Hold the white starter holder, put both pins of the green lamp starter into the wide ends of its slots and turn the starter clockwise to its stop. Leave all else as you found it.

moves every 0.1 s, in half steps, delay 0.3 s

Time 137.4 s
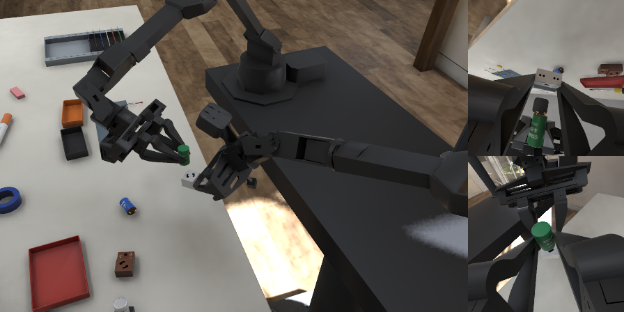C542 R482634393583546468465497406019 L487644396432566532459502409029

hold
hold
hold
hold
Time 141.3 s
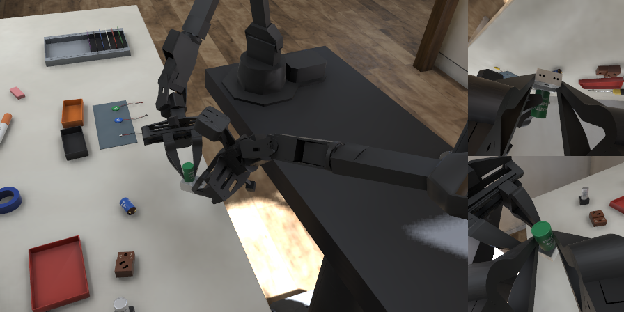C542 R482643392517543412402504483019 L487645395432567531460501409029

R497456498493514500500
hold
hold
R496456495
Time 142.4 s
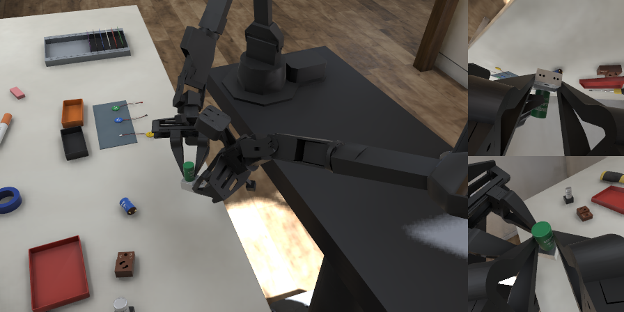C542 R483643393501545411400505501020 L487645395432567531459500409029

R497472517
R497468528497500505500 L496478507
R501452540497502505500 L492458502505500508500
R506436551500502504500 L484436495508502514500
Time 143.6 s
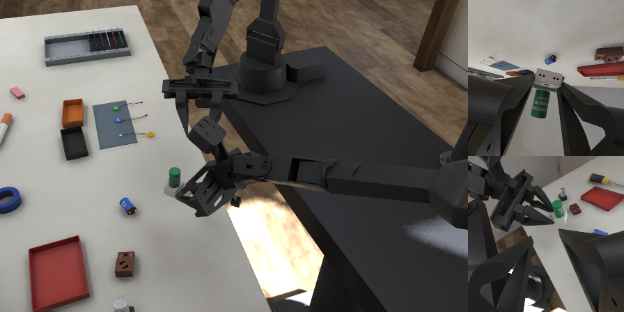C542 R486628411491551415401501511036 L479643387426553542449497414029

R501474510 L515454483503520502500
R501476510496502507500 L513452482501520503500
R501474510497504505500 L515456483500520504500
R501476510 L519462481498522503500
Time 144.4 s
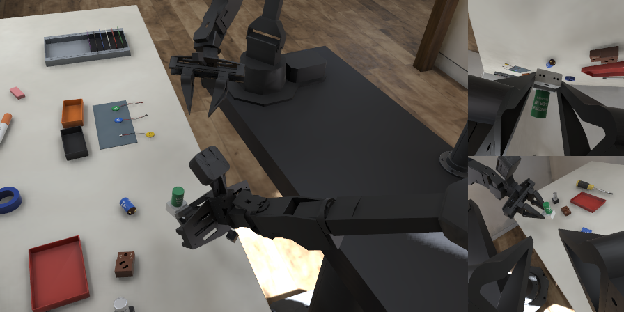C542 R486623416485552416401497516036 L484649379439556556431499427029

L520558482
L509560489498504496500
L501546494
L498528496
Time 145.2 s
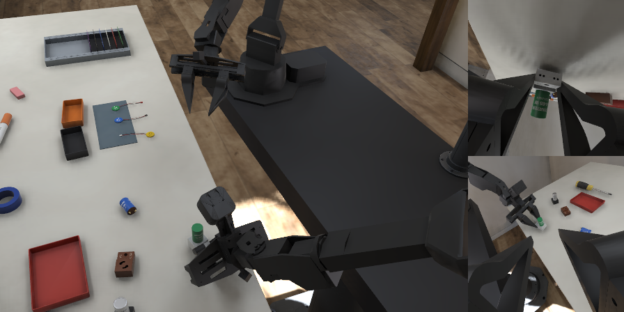C542 R486623416484551416401496516036 L493666373456566561421505439029

L499502497500498500537
hold
hold
hold
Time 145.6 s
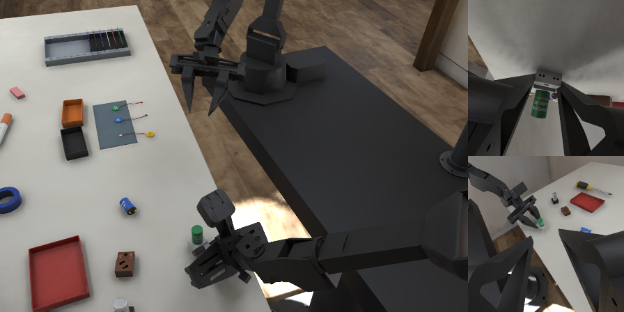C542 R486623416484551416401496516036 L492667373456565562421505438029

L503492507502502501500
L501466510505500503500
L500442512509500505500
L506434506506504506500
L512426496504506509500
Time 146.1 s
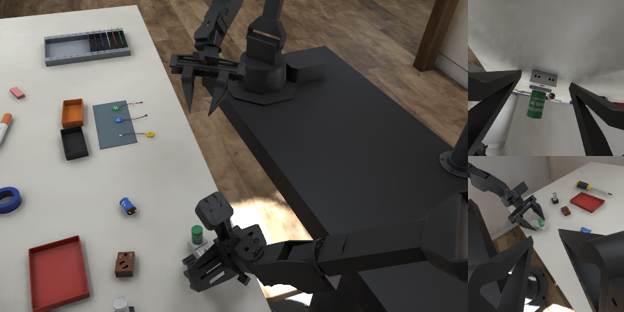C542 R486623416484551416401496516036 L492667372455565561422505437066

L515412483502502513500
L516396474501496517500
L520378468501486522500
L526364465499480525500
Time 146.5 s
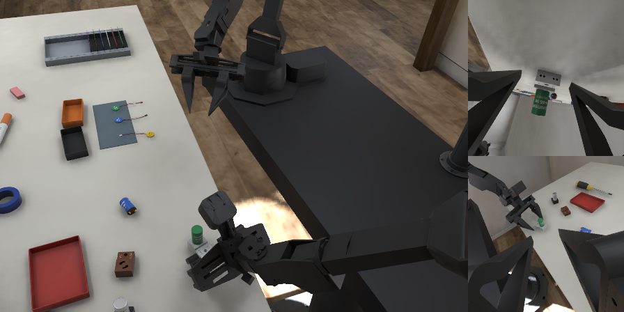C542 R486623416484551416401496516036 L495665371456566562421506438066

L540364459494474525500
L549372458493474524500
L549394458491476518500
L541414464494482513500
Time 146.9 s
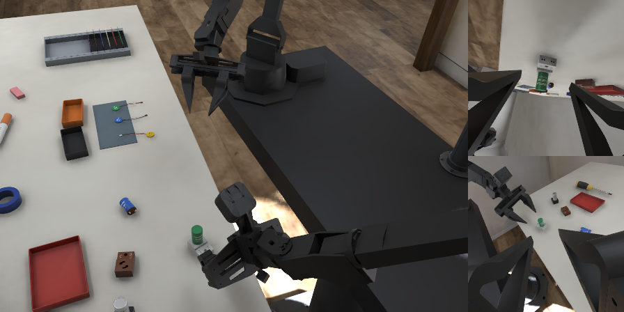C542 R486623416484551416401496516036 L498655366448564557426499433066

L526436476
L513450490
hold
hold
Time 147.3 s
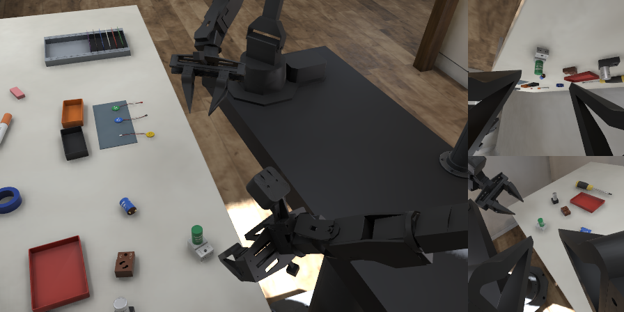C542 R486623416484551416401496516036 L506645359438564546434490425066

hold
hold
hold
hold
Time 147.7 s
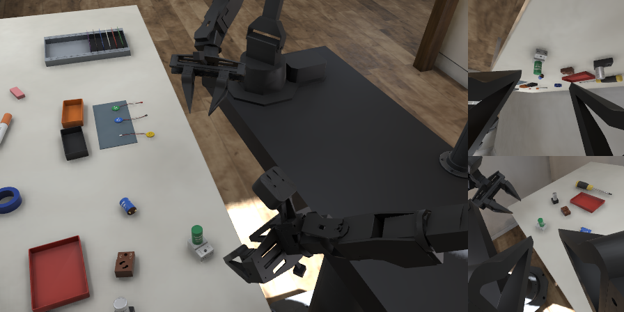C542 R486623416484551416401496516036 L507644358438564545435490425066

hold
hold
hold
hold
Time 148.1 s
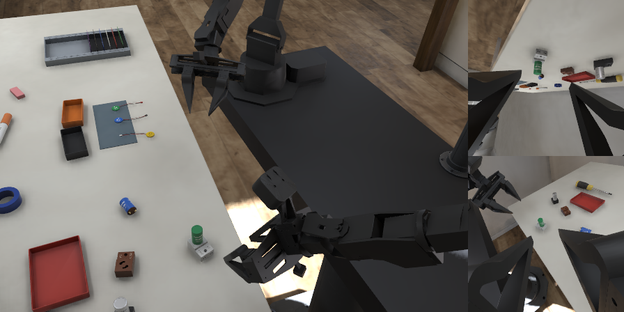C542 R486623416484551416401496516036 L507644358438564545435490425066

hold
hold
hold
hold
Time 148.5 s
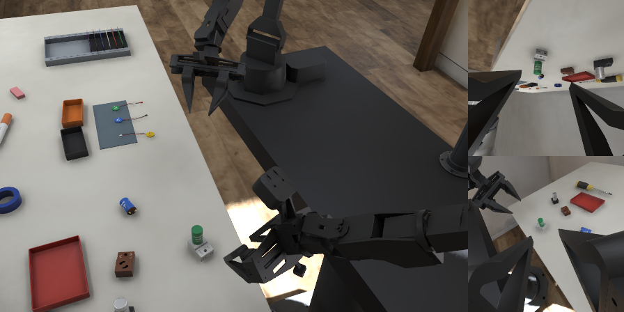C542 R486623416484551416401496516036 L507644358438564545435490425066

done
